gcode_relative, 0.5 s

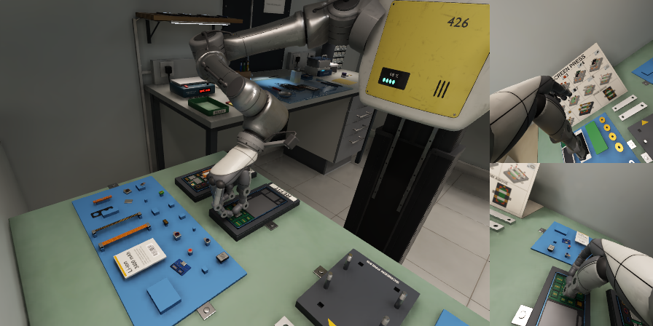R 547 -127 834, 5 19 -98, 99 -11 3, 0, tips 18 43 123, 19 59 125, 7 49 68, -11 46 60. L 589 306 1112, 0 0 -100, -100 0 0, 104, tips 9 10 133, 25 -112 135, 7 -113 135, -11 -113 131. Base. Camera 849 219 1229, -60 -63 -50, -75 65 7

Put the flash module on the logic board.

T1 G91 G1 X0.8 Y0.4 Z-4.8
T1 M100 (thumb) 0.0 0.0 -0.8
